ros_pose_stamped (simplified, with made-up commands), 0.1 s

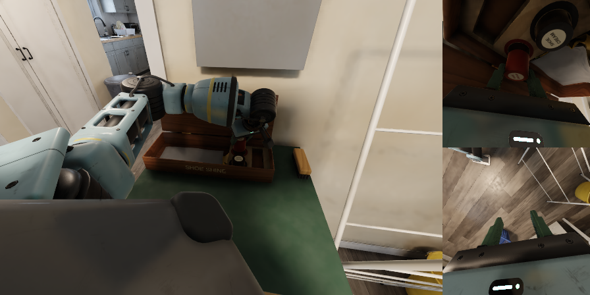R 403 -279 150, 0 0 -100, 93 37 1, 58. L 500 518 83, 6 53 -85, -99 11 0, 45. Base. Head 61 36. Camera 180 77 448, 38 71 -59, 88 -48 0
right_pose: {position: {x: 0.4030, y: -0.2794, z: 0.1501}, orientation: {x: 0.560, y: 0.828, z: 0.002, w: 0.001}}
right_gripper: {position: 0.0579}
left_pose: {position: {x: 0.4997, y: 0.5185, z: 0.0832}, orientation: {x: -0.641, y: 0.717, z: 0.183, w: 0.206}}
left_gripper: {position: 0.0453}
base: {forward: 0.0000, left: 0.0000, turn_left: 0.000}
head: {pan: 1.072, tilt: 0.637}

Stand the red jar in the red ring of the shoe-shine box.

right_pose: {position: {x: 0.4028, y: -0.2795, z: 0.1502}, orientation: {x: 0.560, y: 0.828, z: 0.002, w: 0.002}}
left_pose: {position: {x: 0.5001, y: 0.5185, z: 0.0811}, orientation: {x: -0.641, y: 0.716, z: 0.183, w: 0.206}}
left_gripper: {position: 0.0353}
base: {forward: -0.0002, left: 0.0001, turn_left: 0.000}
head: {pan: 1.070, tilt: 0.637}
